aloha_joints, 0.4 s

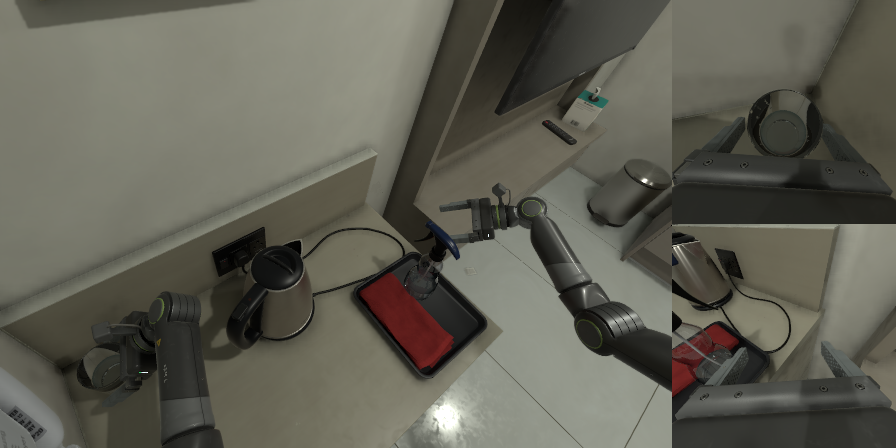R joints 51 2 51 60 -72 -66, 714 10 839, 26 82 -50, 95 -31 0, 105. L joints 12 59 69 13 -90 89, 397 769 794, -18 68 -71, 97 25 0, 110. Torso joints 621. Camera 148 446 1531, 63 -15 -76, -10 -99 11
[0.212, 1.034, 1.205, 0.220, -1.578, 1.560, 1.00, 0.883, 0.043, 0.897, 1.055, -1.250, -1.153, 0.96, 0.621]

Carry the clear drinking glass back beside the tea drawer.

[0.232, 1.100, 1.298, 0.276, -1.711, 1.577, 1.00, 0.883, 0.043, 0.897, 1.054, -1.250, -1.153, 0.96, 0.621]
